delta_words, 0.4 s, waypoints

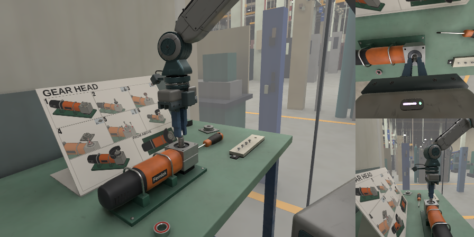R -4 188 571, 0 100 -1, 64 0 77, 13. Base. Camera 313, -1 25 97, 100 6 0

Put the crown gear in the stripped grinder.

R down 1 away 1 cw 1 open 13 B500500500
